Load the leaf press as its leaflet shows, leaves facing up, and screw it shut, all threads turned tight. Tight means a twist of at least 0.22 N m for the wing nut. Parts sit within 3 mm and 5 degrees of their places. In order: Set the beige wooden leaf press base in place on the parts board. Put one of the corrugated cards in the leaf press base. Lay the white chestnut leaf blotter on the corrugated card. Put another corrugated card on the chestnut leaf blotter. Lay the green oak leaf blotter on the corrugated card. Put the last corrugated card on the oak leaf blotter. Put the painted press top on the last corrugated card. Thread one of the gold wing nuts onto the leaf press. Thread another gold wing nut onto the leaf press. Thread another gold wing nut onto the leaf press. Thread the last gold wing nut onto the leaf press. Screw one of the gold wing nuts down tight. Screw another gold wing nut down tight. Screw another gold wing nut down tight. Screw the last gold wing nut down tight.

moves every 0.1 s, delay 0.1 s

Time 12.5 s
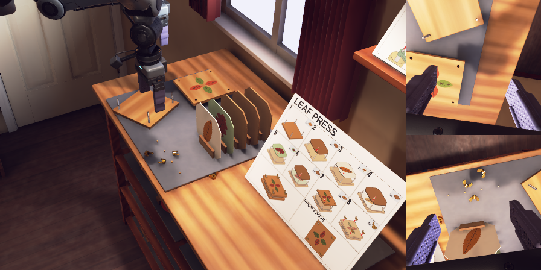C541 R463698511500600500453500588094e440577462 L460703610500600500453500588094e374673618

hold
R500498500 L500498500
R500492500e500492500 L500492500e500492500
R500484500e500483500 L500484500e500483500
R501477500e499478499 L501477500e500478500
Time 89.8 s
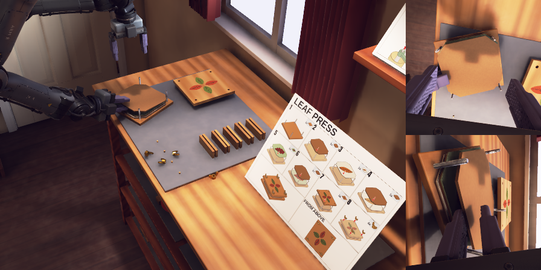C541 R433744568558544568529410534022e367654477 L437710592500600500588500547094e349670605

R493500491
R495500494
R498500497
hold
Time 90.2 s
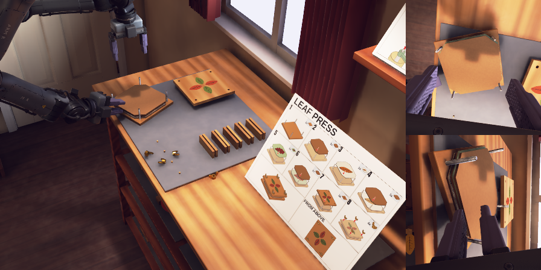C541 R429744564558545568530411534022e365652475 L437710592500600500588500547094e349670605

R500500500
hold
R500499500 L501500500500500500460
R501494499498500498500 L505502503500500500460
R503488497496500496500 L511505508500500499460
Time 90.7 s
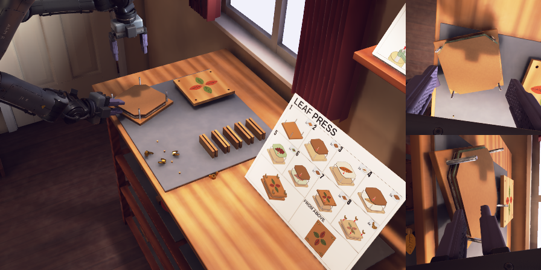C541 R429743564558545568529411534022e365652474 L437710592500600500588500547094e349670605

R506482495492499492500 L520509515499500499500
R510478493486497488500 L527512521498499499460
R518476492480495486500 L532514524498499499466
R527476493475494485518 L534515525499500499500
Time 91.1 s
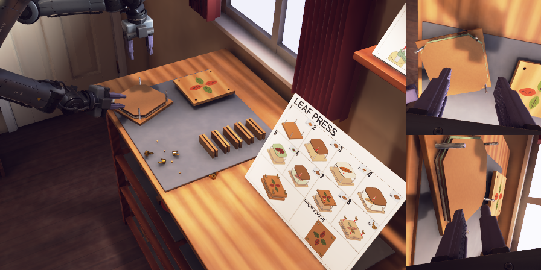C541 R434733561563548561512416554022e361648471 L449716601501600497588501548054e359671603

R538478496471493487500 L534514526499500498500
R546481500470492491500 L534514526498500498500
R556485506470491495500 L533515526
R564488511471489498500 L533515525499500498500
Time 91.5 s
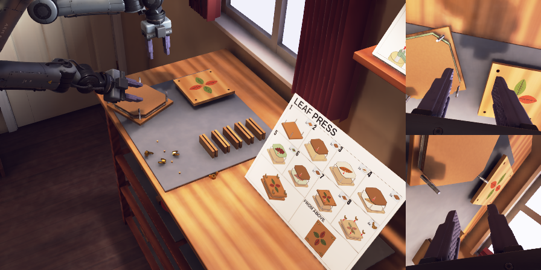C541 R454725561565562544492448585040e366653475 L463722612502600495588501547040e373670605

R566489516472485500500 L532515524498500498500
R565491518472483501500 L529516521498500498500
R564493520474480503500 L526518517498500498500
R561495524476477504500 L523519516497500498500
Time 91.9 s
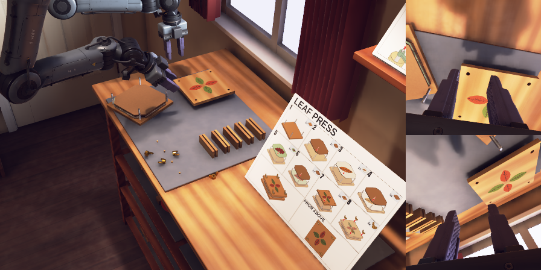C541 R479722568556576532473481594040e382665487 L475729621504600492588500547040e383669608

R560499523477474505500 L521520511496500498500
R558502524479472506500 L519520509496500497500
R554506524481470506500 L515518507497500497500
R547511523482468506500 L511516505497500498500
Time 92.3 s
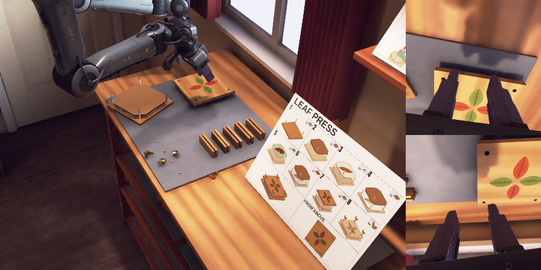C541 R506722578539589523437508577040e416671501 L484738626508599486588500547040e393665612

R535516518484465507500 L508512503
R523519512486463508500 L505507502499500499500
R508522504488462508500
R497523496490461508500
